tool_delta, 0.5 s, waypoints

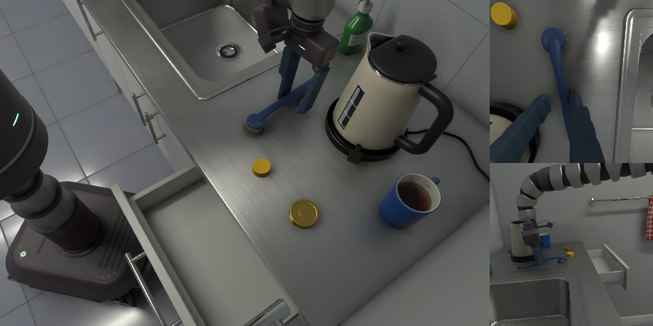R 109 626 544, -8 99 -7, -68 -1 73, 44. Camera 648, 2 87 50, 100 -2 0

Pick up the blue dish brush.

R500500499500500500456
